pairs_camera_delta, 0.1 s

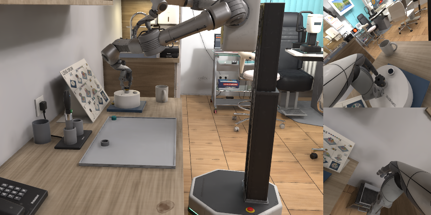R -119 -456 2110, -1 95 30, -96 -9 25, 104, tips 9 -10 133, 25 112 135, 7 113 135, -11 113 131. L -203 -123 1880, 1 95 32, -51 28 -81, 25, tips 14 -22 133, 16 -79 135, 7 -47 75, -11 -44 67. Base. Camera 574, 1 -95 -30

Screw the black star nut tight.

R: position x=+0 y=+0 z=+0 rotation rx=+0.1 ry=+0.0 rz=+0.0 | L: position x=-1 y=+1 z=+0 rotation rx=-0.3 ry=-14.7 rz=-4.4 grip=-1 thumb thumb_x=+0 thumb_y=+0 thumb_z=+1 index index_x=+0 index_y=+0 index_z=+1 middle middle_x=+0 middle_y=+0 middle_z=+4 ring ring_x=+0 ring_y=+0 ring_z=+3
